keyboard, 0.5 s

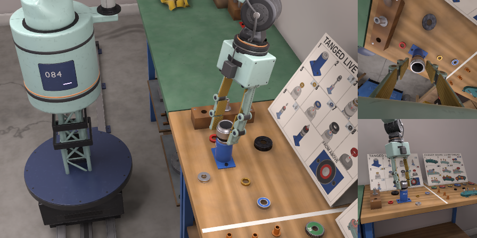R 129 829 971, -20 97 -14, 56 -1 -83, 64. Camera 940, 0 63 77, 100 0 0

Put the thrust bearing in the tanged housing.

> a11 r13 s8 i4 e5 l6
